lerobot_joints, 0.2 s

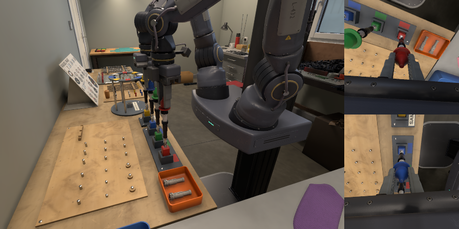R joints -33 20 -10 113 -18 57 119, 375 -105 1003, 0 0 -100, -100 -9 0, 24. L joints -18 21 9 111 -25 60 -123, 378 95 1002, 0 0 -100, -26 97 0, 24. Torso joints 525. Base. Camera 531 612 1230, -29 -84 -45, -94 33 0
{"right_j1.pos": -33.2, "right_j2.pos": 19.9, "right_j3.pos": -10.4, "right_j4.pos": 112.7, "right_j5.pos": -18.1, "right_j6.pos": 57.0, "right_j7.pos": 119.3, "right_grip.pos": 22, "left_j1.pos": -18.0, "left_j2.pos": 21.4, "left_j3.pos": 9.3, "left_j4.pos": 111.5, "left_j5.pos": -25.0, "left_j6.pos": 59.6, "left_j7.pos": -123.0, "left_grip.pos": 22, "t1.pos": 524.9, "forward.pos": 0.0, "left.pos": 0.0, "turn_left.pos": 0.0}

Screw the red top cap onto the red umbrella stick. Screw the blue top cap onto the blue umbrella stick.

{"right_j1.pos": -36.0, "right_j2.pos": 20.3, "right_j3.pos": -13.9, "right_j4.pos": 112.7, "right_j5.pos": -16.7, "right_j6.pos": 56.7, "right_j7.pos": 136.4, "right_grip.pos": 35, "left_j1.pos": -14.9, "left_j2.pos": 21.5, "left_j3.pos": 12.9, "left_j4.pos": 111.5, "left_j5.pos": -26.1, "left_j6.pos": 59.9, "left_j7.pos": -140.2, "left_grip.pos": 35, "t1.pos": 524.8, "forward.pos": 0.1, "left.pos": 0.0, "turn_left.pos": 0.0}
